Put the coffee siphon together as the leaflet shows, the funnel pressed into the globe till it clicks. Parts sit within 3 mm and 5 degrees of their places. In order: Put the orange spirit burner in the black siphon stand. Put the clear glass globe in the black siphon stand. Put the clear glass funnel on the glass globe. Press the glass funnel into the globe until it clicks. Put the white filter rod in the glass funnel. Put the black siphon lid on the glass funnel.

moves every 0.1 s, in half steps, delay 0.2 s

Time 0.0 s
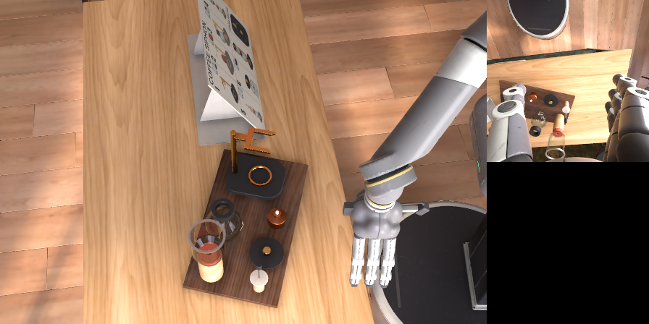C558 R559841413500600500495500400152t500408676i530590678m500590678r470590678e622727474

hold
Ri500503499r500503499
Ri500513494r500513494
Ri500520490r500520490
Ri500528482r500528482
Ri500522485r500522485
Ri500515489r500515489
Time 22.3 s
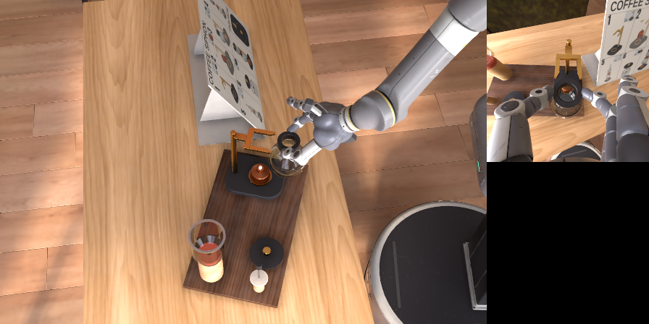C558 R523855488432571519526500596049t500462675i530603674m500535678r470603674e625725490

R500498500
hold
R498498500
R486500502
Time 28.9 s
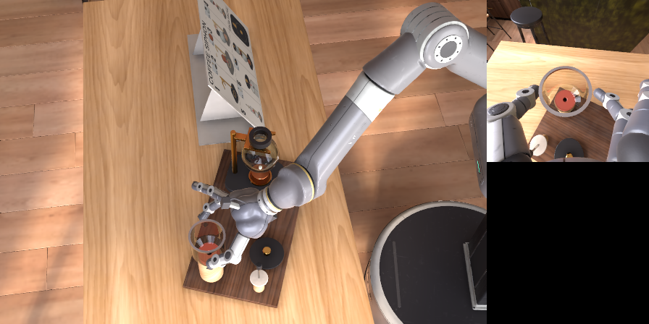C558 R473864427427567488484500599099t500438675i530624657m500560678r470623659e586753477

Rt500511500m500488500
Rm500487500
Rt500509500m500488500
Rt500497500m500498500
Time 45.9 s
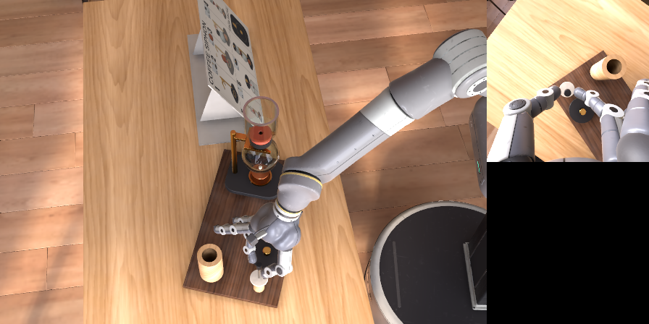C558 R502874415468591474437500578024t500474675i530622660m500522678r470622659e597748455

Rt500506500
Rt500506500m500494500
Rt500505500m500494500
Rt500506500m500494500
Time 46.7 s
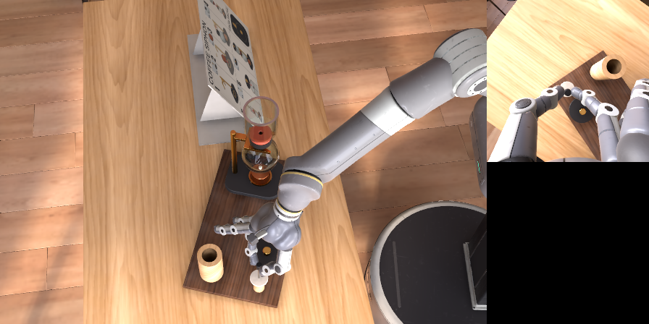C558 R502874415468591474437500578011t500482676i530621660m500516679r470621660e597748455

Ri500492506r500493505
Rt500508497i500492506r500495504
Ri500492506r500497502
Ri500492505r500499500
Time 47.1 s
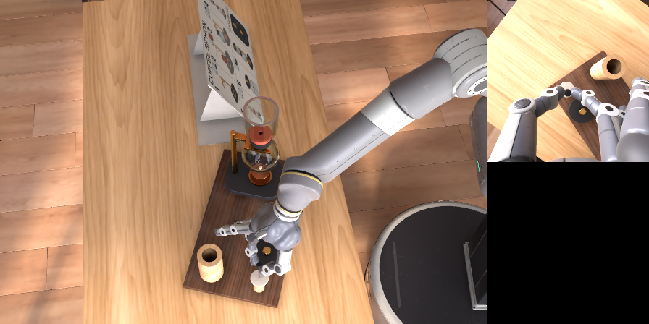C558 R502874415468591474437500578009t500483675i530615665m500515678r470611668e597748455

hold
R500496500i500498501r500496502
R500478500i500496502r500493504
R500458500i500494503r500492505
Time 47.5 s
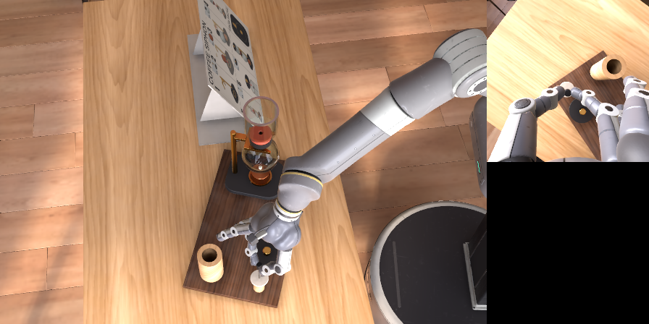C558 R502874415468591474437500578009t500483675i530606671m500515678r470608670e597748455

R502440500
R501430504i500495502r500496502
R499424520500508500500i500495502r500498500
R502422538502518500500
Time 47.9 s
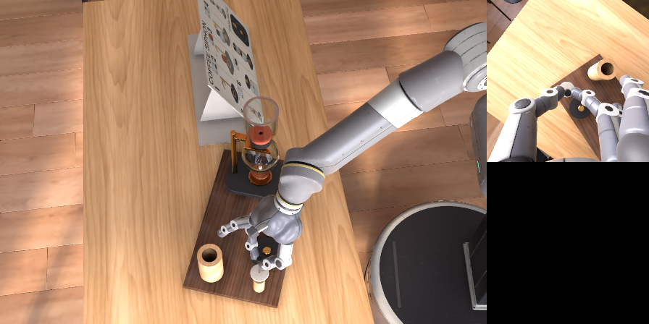C558 R502864415468591474437500578009t500483675i530601674m500515678r470600674e601745456

R504420552502524498500i500496502r500498501
R505420560500528498500r500496502
R502420564500530500500
R502420566500530500500
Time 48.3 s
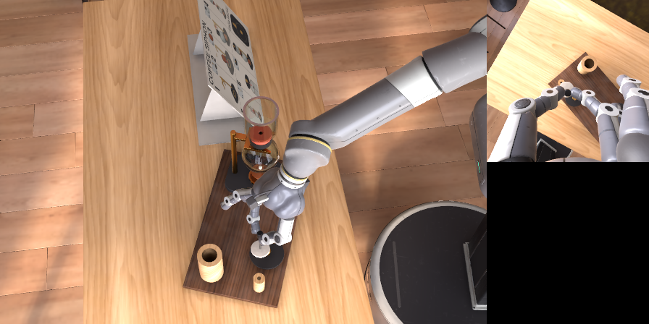C558 R503846424465591479449500586009t500483675i530596676m500515678r470598675e610737457

R504420564502530500500
R504422566502530500500
R502422566502530498500
R502422568502530498500
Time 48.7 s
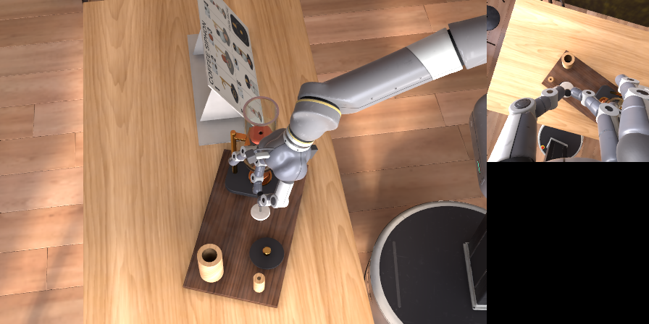C558 R503830437461591486467500594009t500483675i530594677m500515678r470595676e621730461

R500424569502528500500
R503426570500528500500
R503428574500528500500
R502430577502526500500
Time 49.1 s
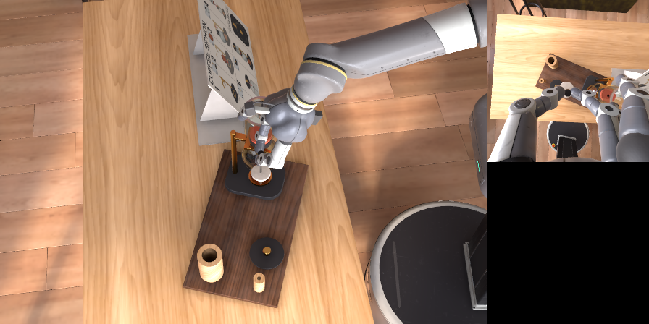C558 R504811454459591496492500600009t500483675i530594677m500515678r470595676e628727465

R500436581502524498500
R501448587502522498500
R502462595502520500500
R502478595500518500500
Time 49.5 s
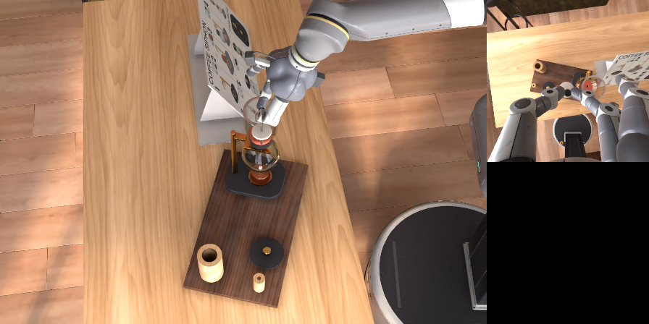C558 R505796472459591504511500599009t500483675i530594677m500515678r470595676e631725469

R502518577500516500500
R500556551500512500500
R500570524
R501568508502502500500
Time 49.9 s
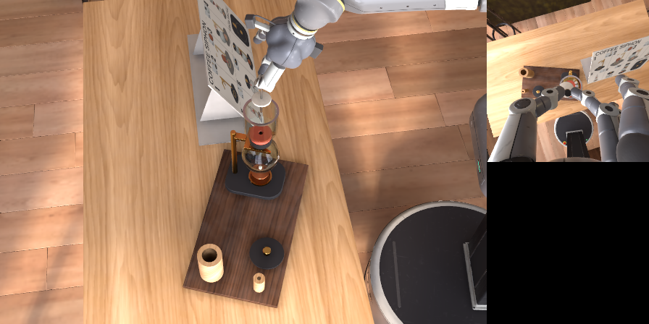C558 R505796490461591509524501597009t500483675i530594677m500515678r470595676e631724473

R502566502
R502562498
R500546500
R500530500
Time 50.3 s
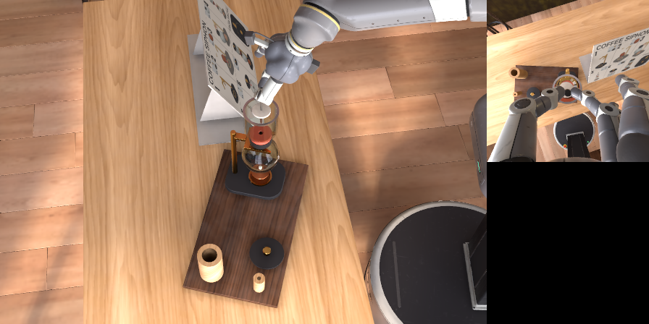C558 R505810492461592510525500597009t500483675i530594677m500515678r470595676e628725471

R500518500
R502510500
hold
R500500500
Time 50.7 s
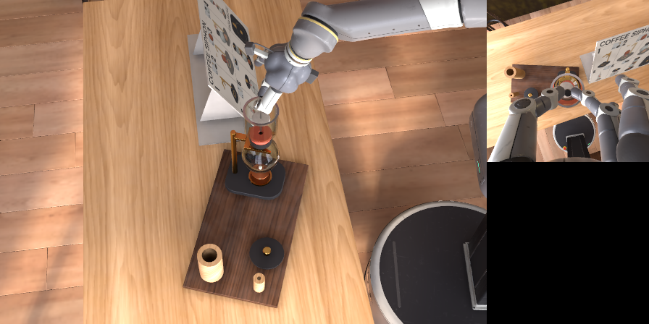C558 R505818492461591510525500597009t500483675i530594677m500515678r470595676e626726470

hold
hold
R500504500502500502500
R500508500504500501500
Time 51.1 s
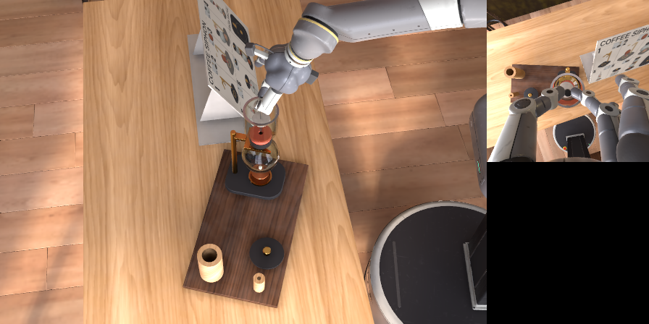C558 R505818492461591510525500597009t500483675i530594677m500515678r470595676e626726470

R500510500
R500512500502500500500
R500518502
R500524502
